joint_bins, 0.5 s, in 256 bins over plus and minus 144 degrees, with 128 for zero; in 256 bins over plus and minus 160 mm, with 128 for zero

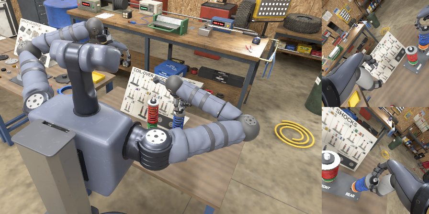R joints 90 51 -77 131 61 -100 86, 469 -177 1036, 0 0 -100, 98 -21 0, 29, tips 14 24 124, 24 68 125, 6 68 125, -10 41 57, -22 41 52. L joints 115 52 -83 109 96 -77 31, 502 163 1180, 0 -1 -100, -86 50 0, 46, tips 15 -16 124, 24 -77 125, 6 -77 125, -10 -40 66, -22 -39 59. Torso joints 670. Base. Camera -372 -400 1687, 75 29 -60, 39 -92 5

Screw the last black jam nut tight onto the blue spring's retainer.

124 138 132 120 151 155 67 87 128 127 128 128 129 128 128 129 128 128 127 130 128 128 129 128 128 128 128 128 128 128 120 128 128 128 128 128 128 128 128 128 128 128 128 128 128 128 127 128 128 128
